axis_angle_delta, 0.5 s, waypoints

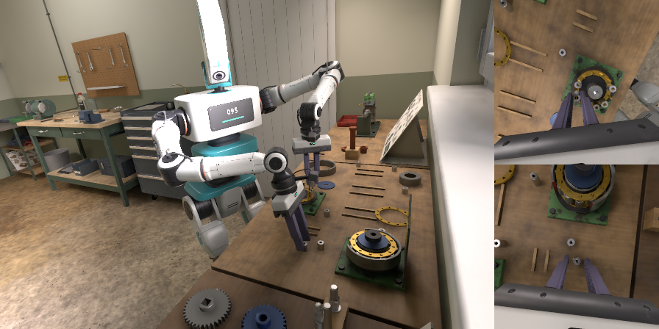R 609 -88 829, 21 11 -97, 46 -89 -1, 38. L 428 138 887, -1 0 -100, -56 -83 0, 19. Base. Camera 1135 -564 1363, -80 48 -36, 56 82 -12

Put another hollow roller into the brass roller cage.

right position: 0.0 0.0 -0.2; rotation: 0.25 -0.52 0.81 0.4
left position: 0.0 0.0 -2.9; gripper: 0.0
base: 0.0 0.0 0.0
